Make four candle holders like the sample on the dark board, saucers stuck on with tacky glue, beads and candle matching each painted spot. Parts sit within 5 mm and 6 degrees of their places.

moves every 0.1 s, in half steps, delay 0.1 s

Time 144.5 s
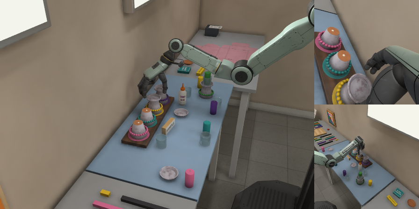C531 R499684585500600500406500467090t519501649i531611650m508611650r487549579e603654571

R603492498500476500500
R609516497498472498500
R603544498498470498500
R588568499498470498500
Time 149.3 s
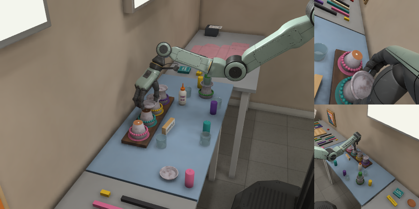C531 R487688559501600500424501435068t520512649i530599650m508600650r487552567e589643564

R496506499
hold
hold
R500514502
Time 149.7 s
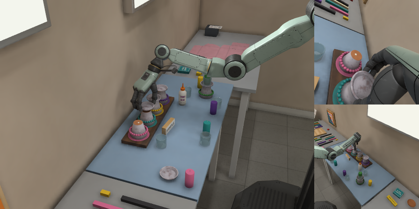C531 R486689559500600500424500435068t520512649i530599650m508600650r487552567e589643564

R500528502500502502500
R502522500
hold
hold
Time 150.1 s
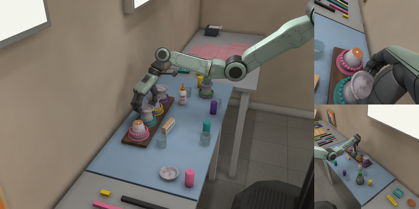C531 R486692559499600500423499436068t520512649i530599650m508600650r487552567e590644564

hold
Rt500508500i500496500m500496500
Rt500503500i500499500m500499500
Rt500499500i500501500m500501500
hold
Rt500499500i500501500m500501500
Rt500499500i500501500m500501500
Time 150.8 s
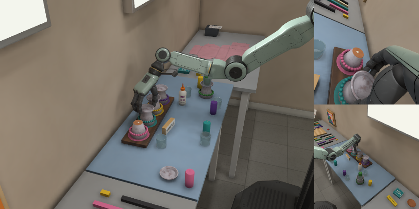C531 R487693559499600500423500436071t520511649i531600650m508602650r487552567e590644564

Rt500497500i500503500m500503500
Rt500494500i500507500m500506500r500498504
Rt500491500i500510500m500509500r500498506
Rr500499506
